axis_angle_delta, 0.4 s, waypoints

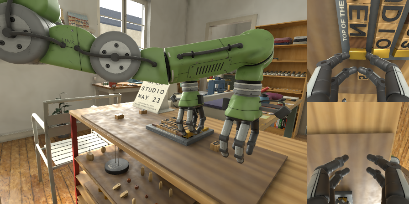R 471 -424 77, 0 0 -100, -99 -10 0, 43, tips 19 -29 147, 18 30 147, -18 29 147, -18 -30 146. L 527 -229 55, 2 -17 -99, 99 11 0, 34, tips 18 24 147, 18 -26 146, -18 -8 141, -18 8 141. Base. Camera 42 -614 285, 60 78 -20, 80 -60 3

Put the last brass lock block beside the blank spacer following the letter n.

right position: 0.0 0.0 0.0; gripper: 4.3; thumb: 0.0 0.0 0.0; index: 0.0 0.0 -0.1; middle: 0.0 0.0 0.0; ring: 0.0 0.0 0.0
left position: -0.1 0.1 -0.8; gripper: 2.0; thumb: 0.0 -1.4 -0.5; index: 0.0 2.1 -0.7; middle: 0.0 0.0 0.0; ring: 0.0 0.0 0.0
base: 0.0 0.0 0.0
